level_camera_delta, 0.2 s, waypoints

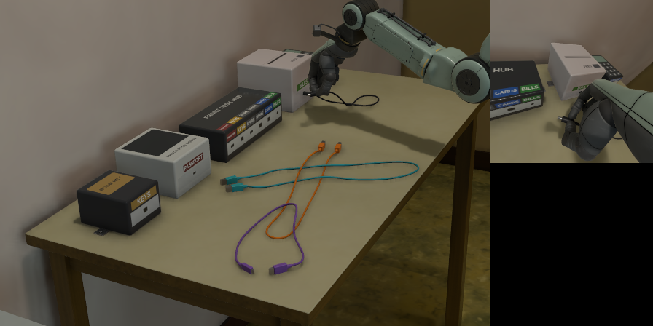R 153 733 1977, -22 96 -18, -24 12 96, 0, tips 23 42 129, 26 65 131, 8 54 76, -14 52 68. Base. Camera 805, -2 42 91, 100 5 0

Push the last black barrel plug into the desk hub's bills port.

R485501496503518501500t501510495i501491495m500500500r500500500
